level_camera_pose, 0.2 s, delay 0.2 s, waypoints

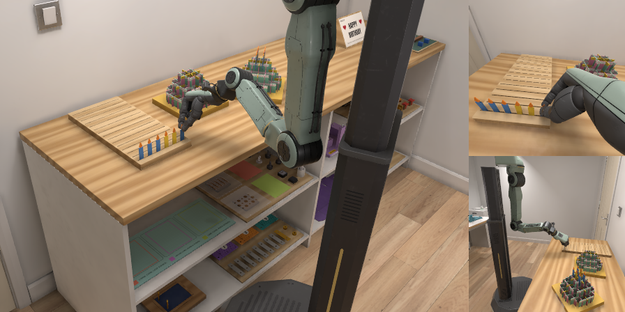R -135 833 1411, -42 87 -26, -54 -1 84, 0, tips 20 46 149, 22 64 151, 7 53 89, -13 49 80. Base. Camera 914, 2 56 83, 100 -4 0
R466708603458587474446499584000t500500500i500500500m500500500r500500500 B500500500

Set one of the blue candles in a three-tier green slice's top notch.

R466705603458587474446499584001t501505498i501495499m501500493r500500494
